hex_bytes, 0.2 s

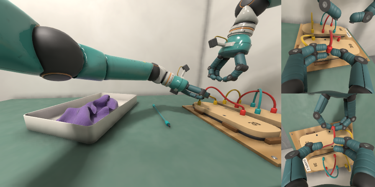R 287 26 346, -22 98 3, 5 -2 100, 24, tips 0 -21 130, 12 20 130, -12 20 131. L 256 88 367, 90 41 -17, -11 -16 -98, 7, tips 0 14 130, 12 -11 131, -12 -9 131. Base. Camera 162, 0 20 98, 100 0 0

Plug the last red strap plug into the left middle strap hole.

8568428447868ECAB9CF1800800800800800800800800800800800800800800800F87800800800800800800800800800800800800
